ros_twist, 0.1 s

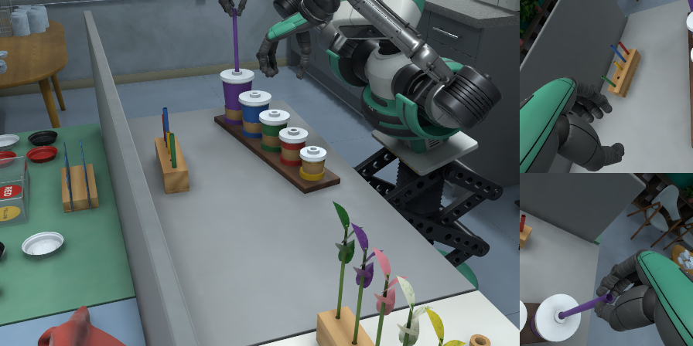R 468 -286 1132, 0 0 -100, 96 -27 0, 5, tips 15 38 124, 21 58 125, 3 56 125, -12 52 121, -28 54 109. L 499 204 1112, 1 0 -100, -71 70 0, 44, tips 15 -17 124, 21 -76 126, 4 -76 125, -12 -77 122, -28 -79 110. Base. Camera 922 1284 1495, -28 -83 -48, -95 32 0

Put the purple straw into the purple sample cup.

right_twist: {linear: {x: -0.003, y: 0.002, z: -0.037}, angular: {x: 0.00, y: 0.00, z: 0.00}}
right_gripper: {position: 0.000}
right_thumb: {thumb_x: 0.000, thumb_y: 0.000, thumb_z: 0.000}
right_index: {index_x: 0.000, index_y: 0.000, index_z: 0.000}
right_middle: {middle_x: 0.000, middle_y: 0.000, middle_z: 0.000}
right_ring: {ring_x: 0.000, ring_y: 0.000, ring_z: 0.000}
right_little: {little_x: 0.000, little_y: 0.000, little_z: 0.000}
left_twist: {linear: {x: 0.000, y: 0.000, z: 0.000}, angular: {x: 0.00, y: 0.00, z: 0.00}}
left_gripper: {position: 0.044}
left_thumb: {thumb_x: 0.000, thumb_y: 0.000, thumb_z: 0.000}
left_index: {index_x: 0.000, index_y: 0.000, index_z: 0.000}
left_middle: {middle_x: 0.000, middle_y: 0.000, middle_z: 0.000}
left_ring: {ring_x: 0.000, ring_y: 0.000, ring_z: 0.000}
left_little: {little_x: 0.000, little_y: 0.000, little_z: 0.000}
cmd_vel: {linear: {x: 0.000, y: 0.000}, angular: {z: 0.00}}
